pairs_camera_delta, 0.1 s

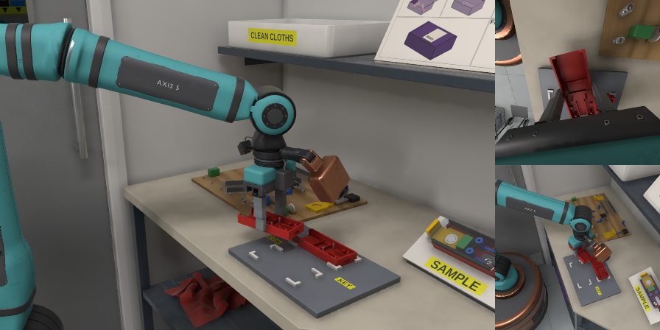R 46 110 1020, 2 95 32, 65 -25 72, 51. Camera 482, -2 -95 -31

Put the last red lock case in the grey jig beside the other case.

position x=+15 y=+21 z=-61 rotation rx=-0.4 ry=+10.3 rz=+3.3 grip=-6
